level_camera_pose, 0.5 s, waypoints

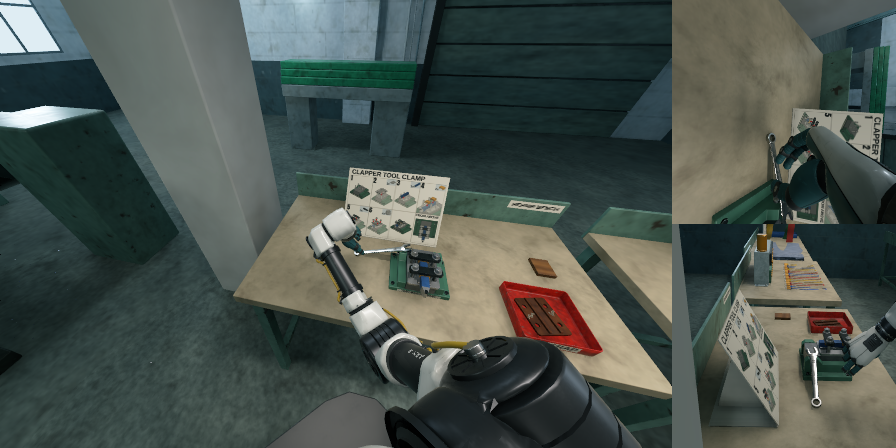R 79 580 544, 61 79 1, -39 28 88, 22, tips 15 29 124, 24 65 125, 6 65 125, -10 40 66, -21 39 60. Base. Camera 1568, 0 65 76, 100 0 0
R520645386561579501461528588022t500500500i500500500m500500500r500500500l500500500 B500500500

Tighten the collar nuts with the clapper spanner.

R527649388580557520444558560022m500500501r500500501l500499500
